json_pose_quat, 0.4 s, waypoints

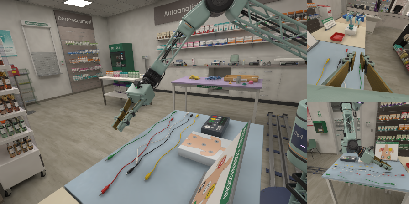R 1054 123 157, 43 75 -51, 87 -49 1, 20. Camera 849 729 451, 7 -95 -30, -100 -5 -6
{"arm": {"position": [1.054, 0.123, 0.157], "rotation": [0.246, -0.749, -0.438, -0.432], "gripper": 0.020}}

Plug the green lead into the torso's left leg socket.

{"arm": {"position": [1.086, 0.116, 0.142], "rotation": [0.248, -0.749, -0.417, -0.450]}}
